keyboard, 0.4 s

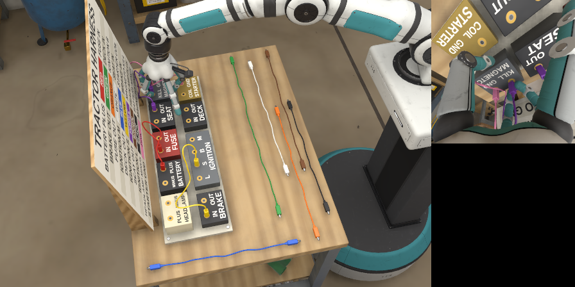R -225 1091 927, -9 100 -2, -98 -9 -19, 65, tips 0 -38 147, 113 -37 129, 13 35 142, -11 46 143, -113 -36 129. Base. Camera 1171, -4 84 55, 100 5 0

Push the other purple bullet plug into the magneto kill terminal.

> d6 f1 w1 x5 middle 8 -4 3 ring -8 -13 2
